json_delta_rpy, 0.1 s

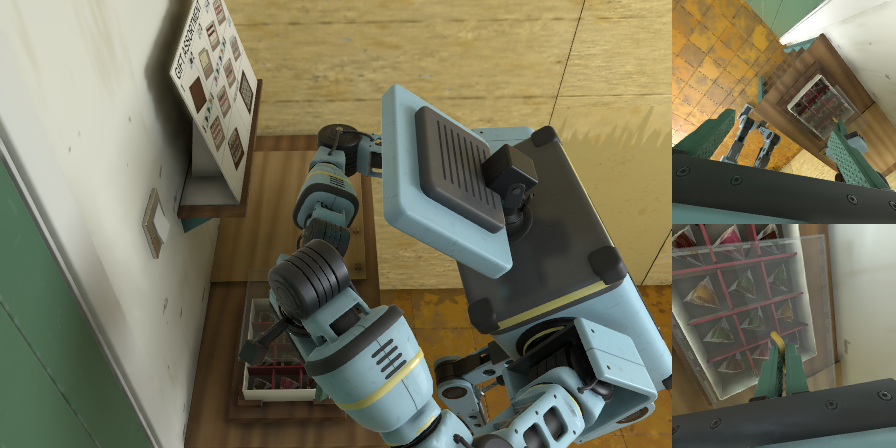R 534 -44 128, 42 -2 -91, 91 -4 42, 6. L 496 249 396, 9 -14 -99, 44 -88 16, 110. Camera 473 722 1150, -4 -69 -72, -100 7 -1

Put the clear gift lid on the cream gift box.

{"right": {"position": {"x": -0.2, "y": 14.4, "z": -3.7}, "rotation": {"roll": -0.1, "pitch": 0.1, "yaw": 0.2}, "grip": 0.00}}
